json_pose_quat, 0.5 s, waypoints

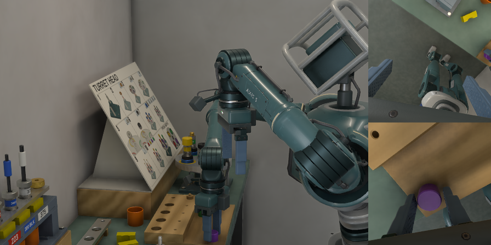R 361 68 1010, 0 0 -100, -34 -94 0, 41. L 279 320 1294, -1 0 -100, 34 -94 0, 110. Base. Camera 152 1551 1670, 18 -96 -23, -98 -18 -1
{"right": {"position": [0.361, 0.068, 1.010], "rotation": [0.002, -0.985, 0.174, 0.001], "gripper": 0.041}, "left": {"position": [0.279, 0.320, 1.294], "rotation": [0.002, -0.985, -0.172, 0.002], "gripper": 0.110}, "base": [0.000, 0.000, 0.000]}

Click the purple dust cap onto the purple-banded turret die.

{"right": {"position": [0.361, 0.067, 1.011], "gripper": 0.024}}
